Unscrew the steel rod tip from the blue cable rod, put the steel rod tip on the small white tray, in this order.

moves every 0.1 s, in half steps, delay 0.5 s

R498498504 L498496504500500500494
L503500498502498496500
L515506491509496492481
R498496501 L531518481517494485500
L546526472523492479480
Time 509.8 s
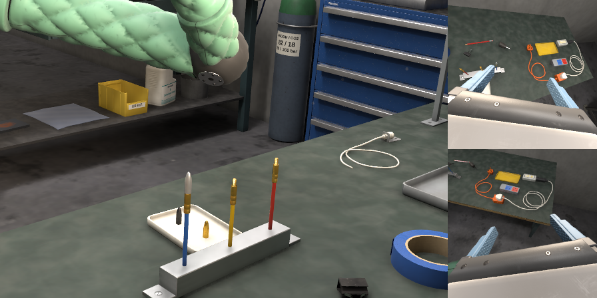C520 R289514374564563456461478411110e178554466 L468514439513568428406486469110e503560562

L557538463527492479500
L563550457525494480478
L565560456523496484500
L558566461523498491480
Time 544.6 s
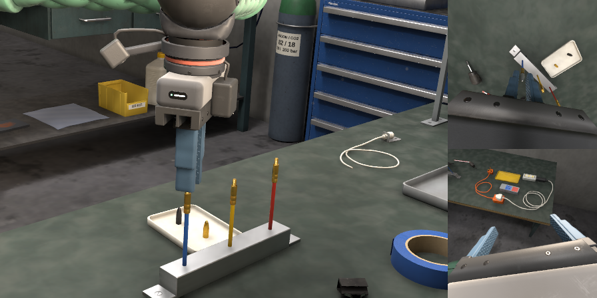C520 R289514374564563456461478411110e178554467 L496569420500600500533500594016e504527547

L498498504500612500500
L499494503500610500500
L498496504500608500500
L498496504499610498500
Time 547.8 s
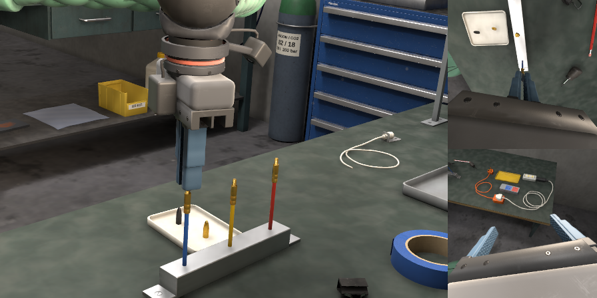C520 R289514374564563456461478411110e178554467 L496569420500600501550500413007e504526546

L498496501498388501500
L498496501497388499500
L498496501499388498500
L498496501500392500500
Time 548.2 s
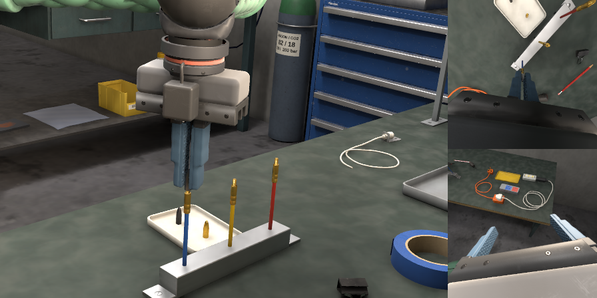C520 R289514374564563456461478411110e178554467 L496569420500600501598500478007e504526546

L498496501498390501500
L499496503497388499500e499492491
L499496503499388498500
L498496501500390500500
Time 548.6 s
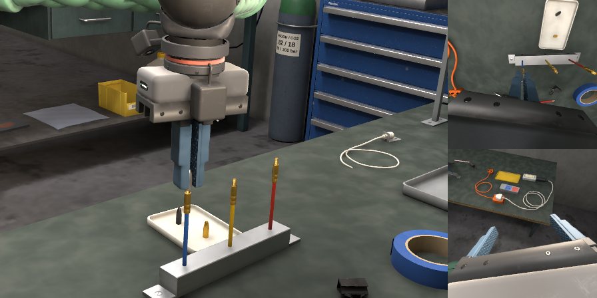C520 R289514374564563456461478411110e178554467 L496569420500600500581500558007e504526546

L498496501500388500500
L498496501499390498500
L499496503499390498500
L499496503498396501500
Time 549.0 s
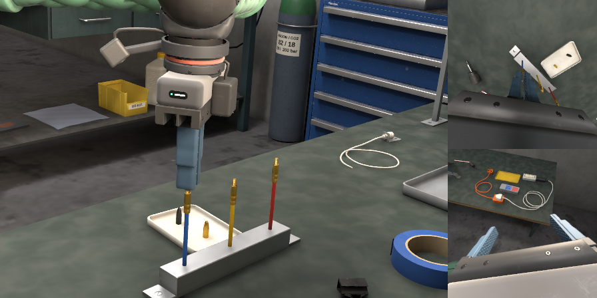C520 R289514374564563456461478411110e178554467 L496569420500600500512500599007e504526547

L499496503500436500500
L499496503499476498500e499488487
hold
hold
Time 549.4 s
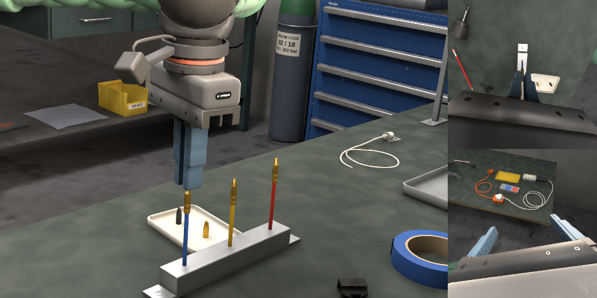C520 R289514374564563456461478411110e178554467 L496569420500600500436500576007e504526546

hold
L499496503500498500510
L499496503500502500509
L499496503500542500500
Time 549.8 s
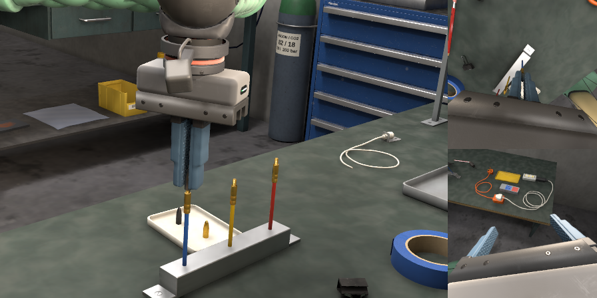C520 R289514374564563456461478411110e178554467 L496569420500600500406500535007e504526547

L497496502499586498500
L497494502499606498500
L498494504500610500500
L499496503500610500500
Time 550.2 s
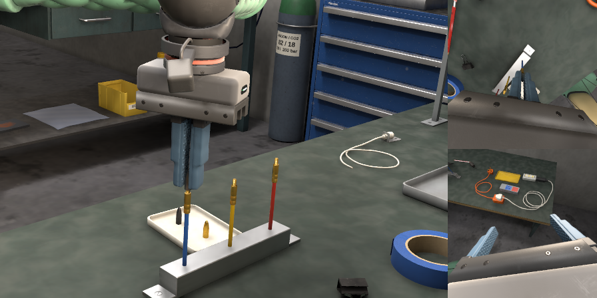C520 R289514374564563456461478411110e178554467 L496569420500600500406500534009e504527547

L499496503500612500500
L498496504500610500500
L498496504500608500500
L498496504500608500500
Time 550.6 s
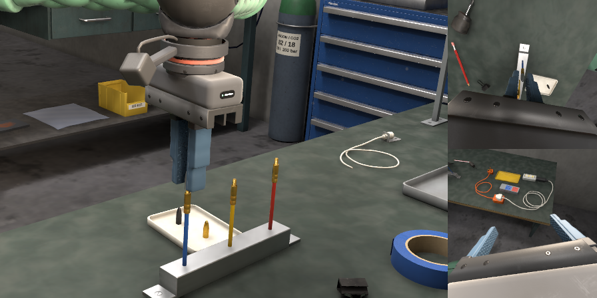C520 R289514374564563456461478411110e178554467 L496569420500600500444500583016e504526547

L498494504500610500500e498484485
L498496504500610500500
L499498503500612500500
L498494501500610500500
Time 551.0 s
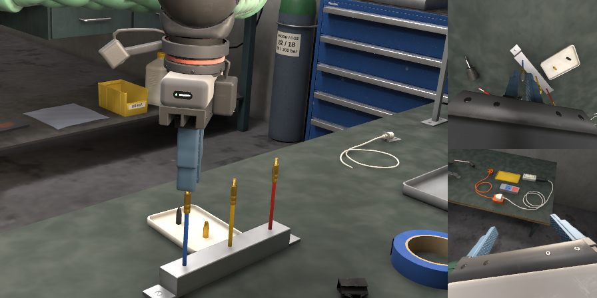C520 R289514374564563456461478411110e178554467 L496569420500600500525500597016e504526547

L497494502500612500500
L498496504500612500500
L498496504500610500500
L499496503500612500500e499488487
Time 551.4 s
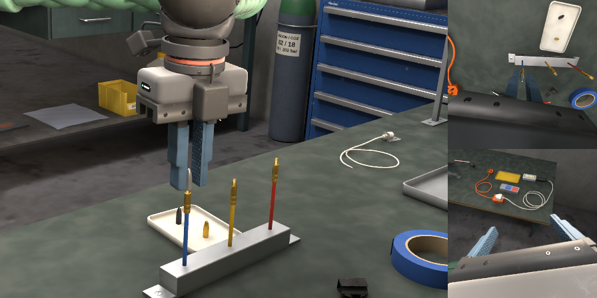C520 R289514374564563456461478411110e178554467 L496569420500600500588500548016e504526547

L499496503499612498500
L498498504500612500500
L498494504500608500500
L498494504500610500500
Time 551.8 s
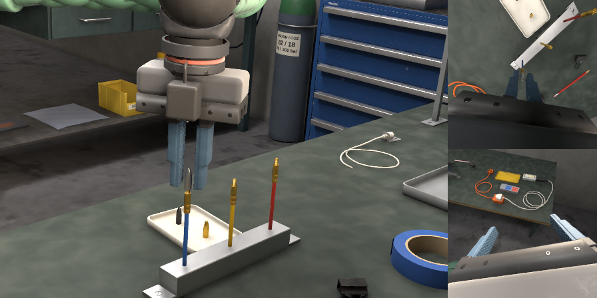C520 R289514374564563456461478411110e178554467 L496569420500600500594501467016e504526546

L498496504500610500500
L499496503500612500500
L499496503500610500500
L498496501498610501500
